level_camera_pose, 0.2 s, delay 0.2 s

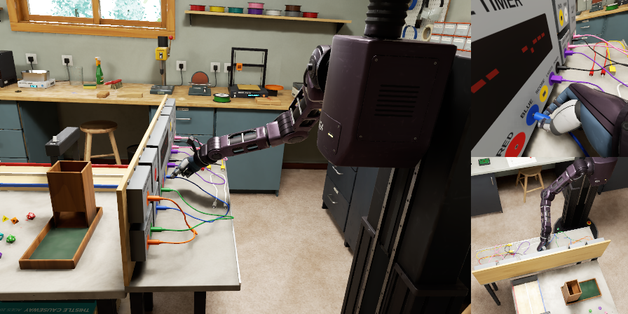R -192 534 1110, -71 63 -31, -19 26 95, 2, tips 15 27 105, 14 47 106, 6 38 53, -9 36 47, -18 35 43. Base. Camera 611, 2 38 93, 100 -6 0
R452634528429563469481526595002t500500500i500500500m500500500r500500500l500500500 B500500500

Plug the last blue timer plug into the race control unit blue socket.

R452634527429563469481526595005t500497500i500504500
